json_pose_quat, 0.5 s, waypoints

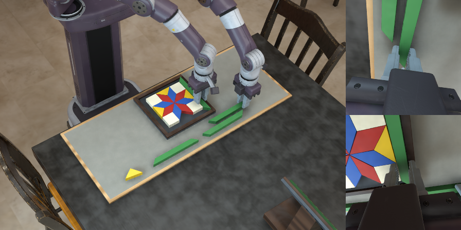R 512 92 46, 0 0 -100, -1 100 0, 23. L 609 221 33, -1 0 -100, -100 -1 1, 18. Base. Camera 1433 -733 1488, -50 38 -78, 58 82 3
{"right": {"position": [0.512, 0.092, 0.046], "rotation": [0.001, 0.004, -1.000, 0.002], "gripper": 0.023}, "left": {"position": [0.609, 0.221, 0.033], "rotation": [0.002, 0.711, -0.703, -0.003], "gripper": 0.018}, "base": [0.000, 0.000, 0.000]}

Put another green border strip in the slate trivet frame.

{"right": {"position": [0.518, 0.069, 0.066], "rotation": [0.002, -0.045, -0.999, 0.002], "gripper": 0.035}, "left": {"position": [0.600, 0.209, 0.064], "rotation": [0.003, 0.734, -0.679, -0.002], "gripper": 0.012}}
